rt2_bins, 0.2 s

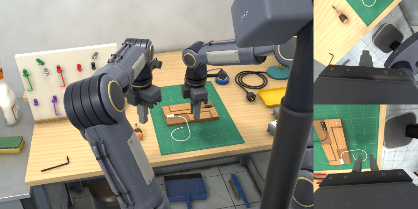R 507 -84 117, 0 0 -100, -99 14 0, 22. L 440 118 205, 0 0 -100, -85 -53 0, 0. Camera -367 334 863, 77 -25 -59, -34 -94 -4

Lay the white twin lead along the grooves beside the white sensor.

0 138 146 114 127 129 70 205 128 133 128 128 128 104 254
